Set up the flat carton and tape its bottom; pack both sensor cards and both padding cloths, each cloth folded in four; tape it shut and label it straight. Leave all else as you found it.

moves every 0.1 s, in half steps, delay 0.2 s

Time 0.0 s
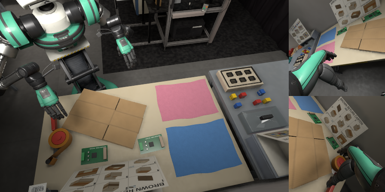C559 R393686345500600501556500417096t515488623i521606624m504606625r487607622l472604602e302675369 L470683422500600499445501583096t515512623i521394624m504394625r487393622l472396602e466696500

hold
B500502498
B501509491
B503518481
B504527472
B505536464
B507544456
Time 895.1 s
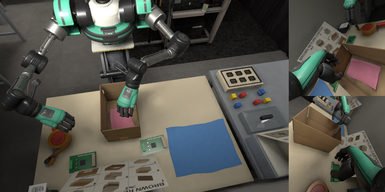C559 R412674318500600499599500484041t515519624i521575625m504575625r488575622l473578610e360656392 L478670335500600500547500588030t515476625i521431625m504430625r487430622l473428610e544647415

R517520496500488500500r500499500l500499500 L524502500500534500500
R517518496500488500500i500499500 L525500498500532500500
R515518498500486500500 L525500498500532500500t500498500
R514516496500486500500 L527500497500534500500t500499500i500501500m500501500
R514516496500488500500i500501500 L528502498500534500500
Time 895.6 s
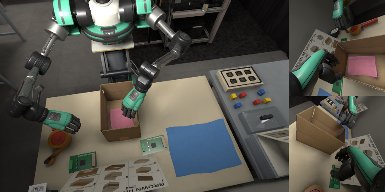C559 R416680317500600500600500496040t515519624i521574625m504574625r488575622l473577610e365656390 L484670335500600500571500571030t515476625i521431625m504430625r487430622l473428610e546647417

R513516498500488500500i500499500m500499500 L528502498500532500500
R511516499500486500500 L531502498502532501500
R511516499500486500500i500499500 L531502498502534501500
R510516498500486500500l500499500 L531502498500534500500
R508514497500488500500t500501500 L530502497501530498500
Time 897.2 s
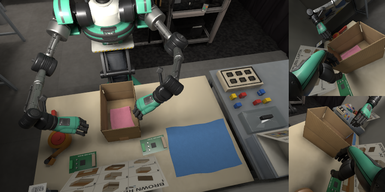C559 R421687316500600500598500518038t515520624i521573625m504574625r488575622l473576610e376654386 L499671333500600501597500523028t515475625i521432625m504431625r487430622l473428610e540645412

R502504494 B528500500
B531500500
B532499500
B531499500
B528500500
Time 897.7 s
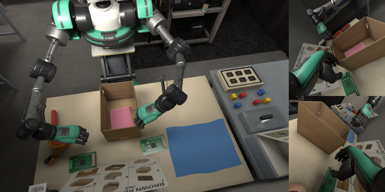C559 R423688304500600500598500518038t515520624i521573625m504574625r488575622l473576610e377654374 L501671321500600501597500523028t515475625i521432625m504431625r487430622l473428610e542645401

B523500500
B517500500
B509500500
hold
hold
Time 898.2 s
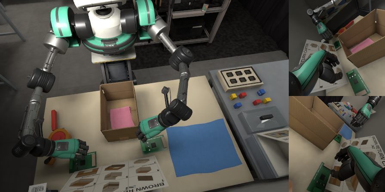C559 R425688291500600500598500518038t515520624i521573625m504574625r488575622l473576610e379654361 L503672307500600501597500523028t515475625i521432625m504431625r487430622l473428610e544645388

hold
hold
hold
hold
hold
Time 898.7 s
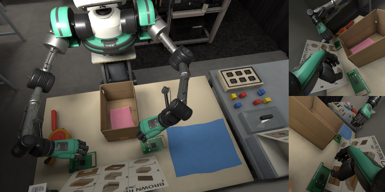C559 R425687291500600500598500518038t515520624i521573625m504574625r488575622l473576610e380654361 L503671307500600501597500523028t515475625i521432625m504431625r487430622l473428610e544645387

hold
hold
hold
R504510498 L497514497
R507522498 L493530496
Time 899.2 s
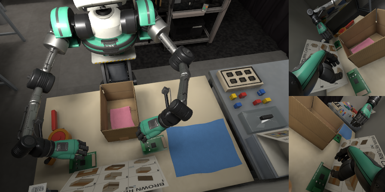C559 R425687291500600500598500518038t515520624i521573625m504574625r488575622l473576610e380654361 L503671307500600501597500523028t515475625i521432625m504431625r487430622l473428610e544645387

R513534498 L490548496
R517542496 L488558495
R517546496 L487564494
R514546496 L488566495
R513544498 L490566496
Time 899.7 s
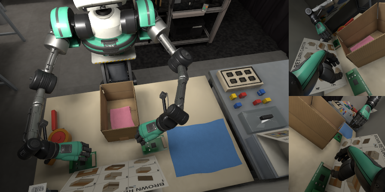C559 R428694290500600500598500518038t515520624i521573625m504574625r488575622l473576610e382656361 L501680306500600501597500523028t515475625i521432625m504431625r487430622l473428610e543649387

R510544498 L491564498498500499500
R508542499 L493564499
R506542500 L493566499
R506542500 L494566500
R506540500 L494564500e492518503
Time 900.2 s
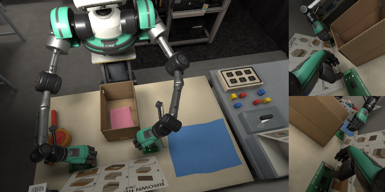C559 R431706289500600500598500518038t515520624i521573625m504574625r488575622l473576610e386658361 L499697305500600500597500523028t515475625i521432625m504431625r487430622l473428610e541656388

R506536500 L496558502
R503530500 L497550500
R503524500 L497538500
R500516500 L499526502
R500508500 L500512500
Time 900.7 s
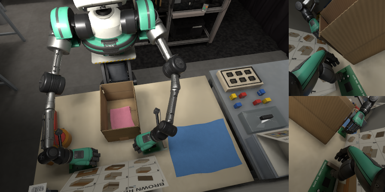C559 R432716289500600500598500518038t515520624i521573625m504574625r488575622l473576610e390660361 L497713305500600501597500523028t515475625i521432625m504431625r487430622l473428610e538661388

L500504500
hold
hold
R500500500t500502500r500499500 L500500500r500501500
R503504500t500507499i500497500m500498500 L500504497
R504508501t500502500i500499500m500499500r500498500l500499500 L500508497t500499500m500501500l500501500
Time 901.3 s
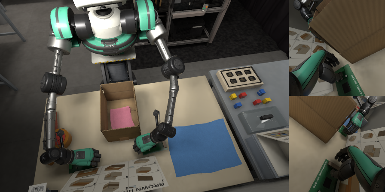C559 R432718289500600500598500518038t515520624i521573625m504574625r488575622l473576610e391660361 L497717305500600500597500523028t515475625i521432625m504431625r487430622l473428610e537663388

R506510502501500498500t500508498i500495499m500497499 L500510497
R504512501t500497500i500501500m500499500 L500510497
R506510500t500498500i500501500m500500501r500499500l500498500 L498510499
R503510500i500501501m500500501 L500510500
R502510501t500498501 L500512500
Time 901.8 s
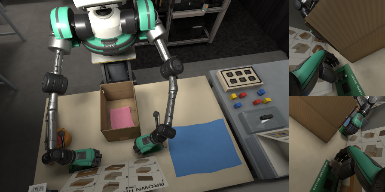C559 R433720289500600500598499518029t515527623i521570625m504571625r488572622l473575610e393660361 L497719304500600500597500523027t515474625i521432625m504432625r487431622l473429610e535663388

R499510502t500500501r500499500 L500512500
R500512500t500503500i500499499m500498499 L500512500
R500512500t500501500i500499500m500499500 L500510500497500500500
R500510500 L500510500
R500508500 L502508501500500500500
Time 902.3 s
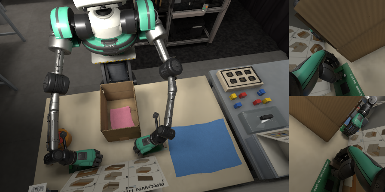C559 R434723289500600500598499518032t515523624i521571625m504571625r488571622l473573610e395659361 L497722304500600500597500523027t515474625i521432625m504432625r487431622l473429610e534664387

R500504500t500499500 L499504502
L499502502
hold
R500500500
hold
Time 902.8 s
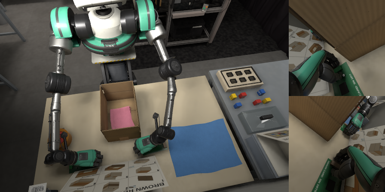C559 R434725289500600500598500518032t515523624i521570626m504570626r488571622l473573610e397658360 L497724304500600500597500523027t515474625i521432625m504432625r487431622l473429610e533665388

hold
Rt500504500i500494500m500494500r500495500l500496500 Lt500495500i500505500m500504500r500505500l500505500
L500502500
Rt500504500i500494500m500494500r500495500l500496500 Lt500494500i500505500m500504500r500505500l500505499
Rt500504500i500494499m500494499r500495500l500495500 Lt500494500i500505500m500505500r500505500l500506499
Rt500504500i500494500m500494500r500495500l500495500 Lt500494500i500505500r500505500l500506500
Rt500504500i500495500m500495500r500495500l500494500 Lt500493499i500501500m500500501r500505500
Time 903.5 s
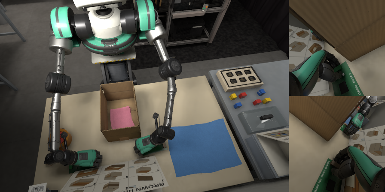C559 R434725289500600500598500518023t515527624i521564626m504565626r488566622l473570610e398658360 L497724304500600500597500523020t515471625i521436625m504436625r487436622l473434609e533665387

Rt500504500i500496500m500495500r500495500l500494500 Lt500493500i500499500m500499500r500499500l500505500
Rt500499500i500496500m500499500r500495500l500494500 Lt500494498i500504499m500502499r500502499
Rt500508498i500496499m500498499r500493500l500492500 Lt501487495i500509497m500505498r501503499
Rt501517495i499492497m500496498 Lt502479492i499514496m500507498r501505498
Rt502524491i499490495m500494497r500497499 Lt503477491i499514495m500507498
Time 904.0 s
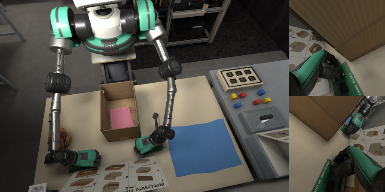C559 R434725289500600500598500518014t515529625i521558626m504558626r488559622l473561610e398658360 L497723304500600500597500523014t515466625i521438626m504438626r487438622l473442609e533664387

Ri499489495r500496498
Rt502523492i500487495m500493497l500498499
Rt501521492i500485495 Lr500503499
Rt500521492r501497499l500499500
hold
